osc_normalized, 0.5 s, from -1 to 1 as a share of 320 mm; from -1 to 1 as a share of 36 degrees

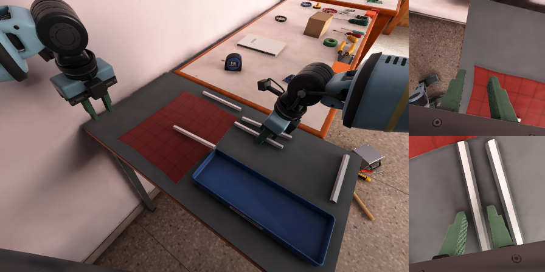R 591 -108 14, 12 23 -97, 87 -49 -1, 29. L 532 326 110, 6 12 -99, 87 -50 -1, 31. Base. Head 8 50. Camera 212 11 441, 64 9 -77, 14 -99 0

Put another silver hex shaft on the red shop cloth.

[0.000, 0.000, 0.000, 0.007, 0.001, 0.000, 0.88, 0.000, 0.000, 0.000, 0.000, 0.000, 0.000, 0.43, 0.000, 0.000, 0.000, 0.000, 0.000]
